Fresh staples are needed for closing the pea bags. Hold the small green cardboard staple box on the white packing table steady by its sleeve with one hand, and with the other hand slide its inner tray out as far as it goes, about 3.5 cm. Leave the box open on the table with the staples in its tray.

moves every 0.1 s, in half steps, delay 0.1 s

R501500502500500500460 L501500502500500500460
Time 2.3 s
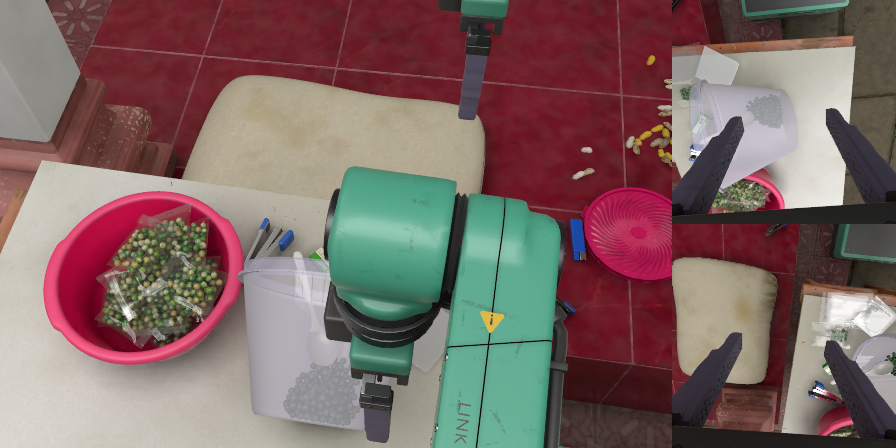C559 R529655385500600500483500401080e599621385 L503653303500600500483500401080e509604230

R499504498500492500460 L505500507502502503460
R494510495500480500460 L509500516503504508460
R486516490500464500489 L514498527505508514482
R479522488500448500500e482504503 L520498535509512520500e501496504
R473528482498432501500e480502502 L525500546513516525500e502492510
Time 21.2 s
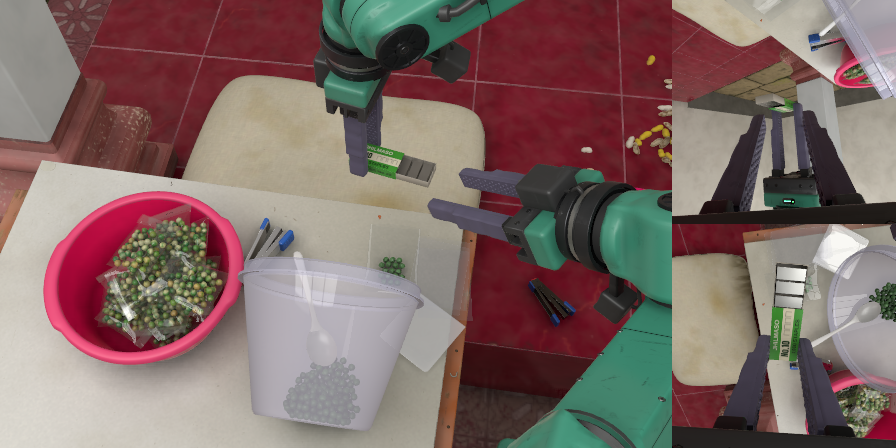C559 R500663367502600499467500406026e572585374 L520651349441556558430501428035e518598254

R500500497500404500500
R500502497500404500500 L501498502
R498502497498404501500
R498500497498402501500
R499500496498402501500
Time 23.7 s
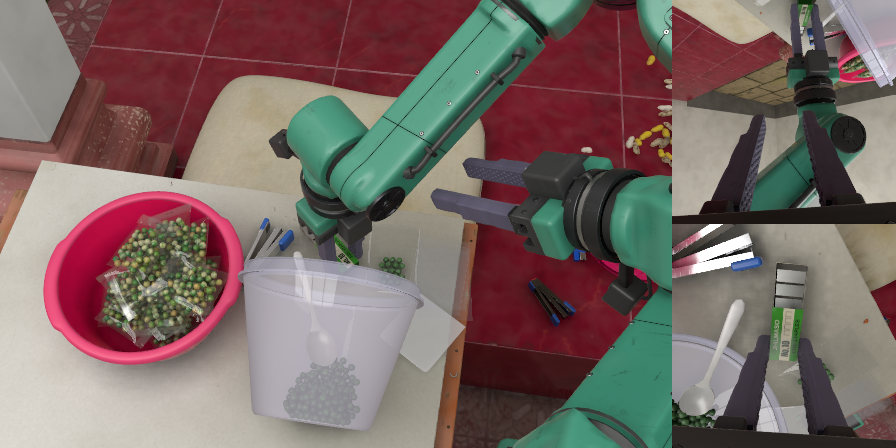C559 R493704359501600500580499560026e553604375 L520648348441556557431501428035e518596253

R501506502
hold
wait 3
R501500502500500500510
R501500502500500500508
hold
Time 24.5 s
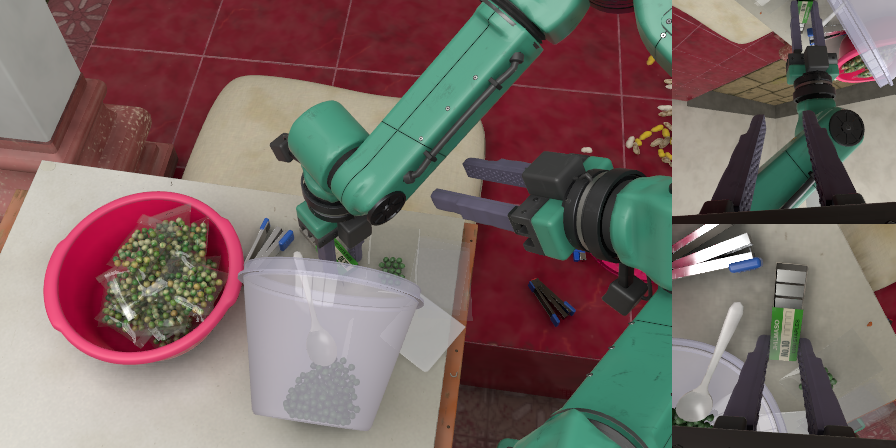C559 R493706359501600500580499560026e553605375 L520648348441556557431501428035e518596253

hold
R503490500
R502472503e504478495
R502454506e511466495
R501436509
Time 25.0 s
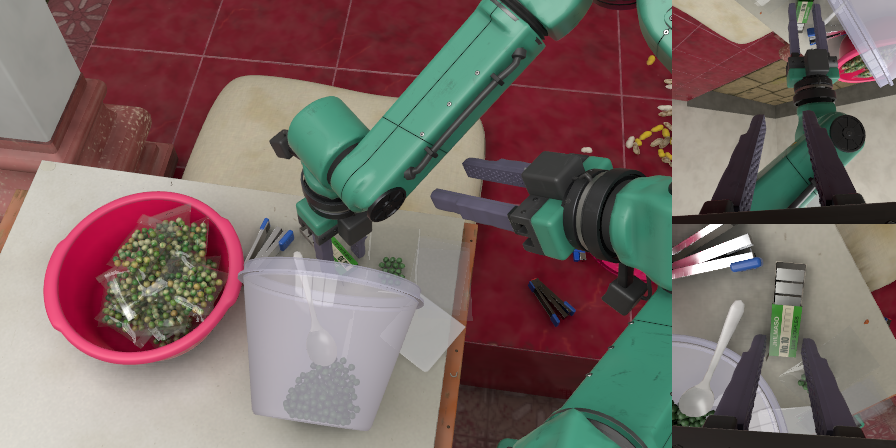C559 R493704359501600500580499560034e553603374 L520648348441556557431501428035e518596253

R502428513
R499428520
R498436521
R500448517
R501466512
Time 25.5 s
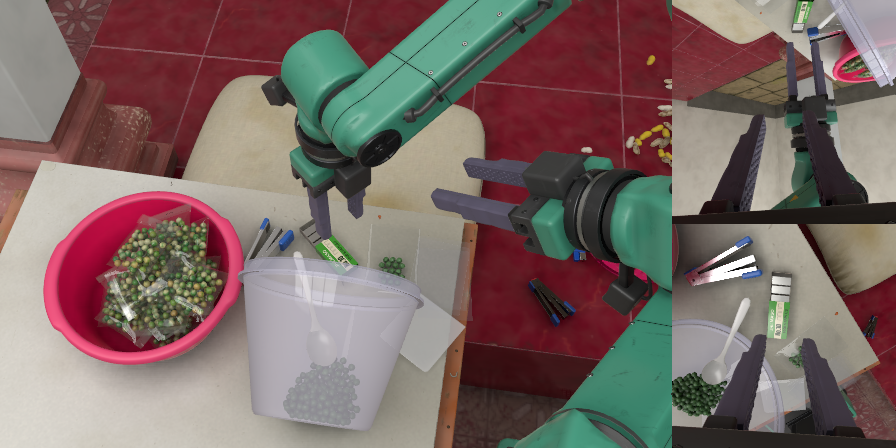C559 R493685363500600500580500560034e560596376 L520648348441556557431501428035e518597253

R500484507
hold
hold
hold
hold
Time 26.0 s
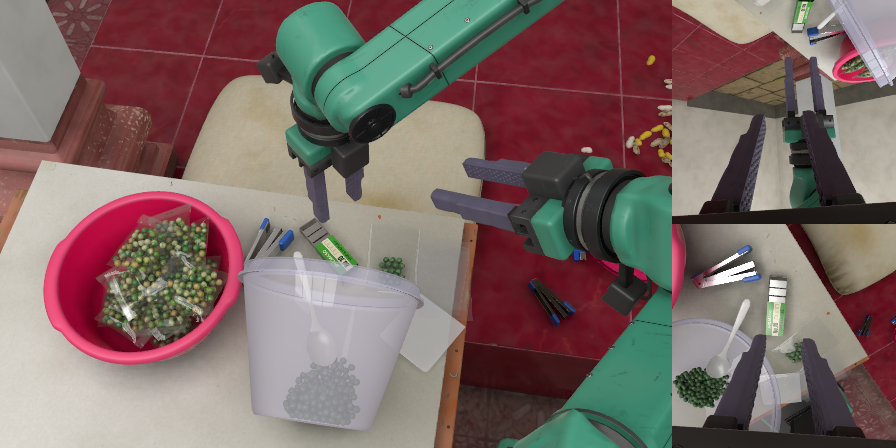C559 R492681364501600500580499560034e561595376 L520648348441556557431501428035e518597253

hold
hold
hold
hold
hold
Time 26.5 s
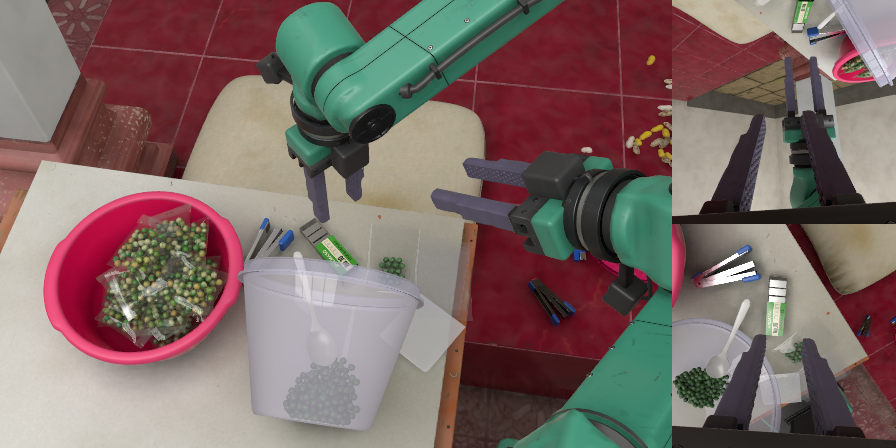C559 R492681364501600500580499560034e561595376 L520648348441556557431501428035e518596253

hold
hold
hold
hold
hold
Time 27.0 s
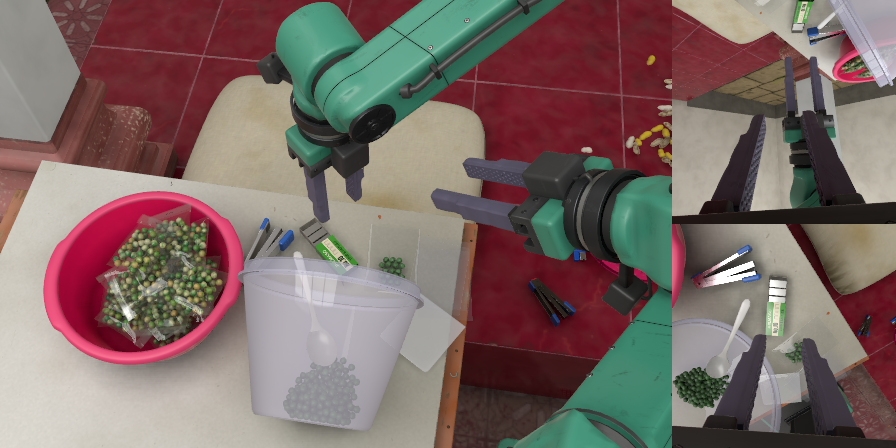C559 R492681364501600500580499560034e561595376 L520648348441556557431501428035e518596253

done
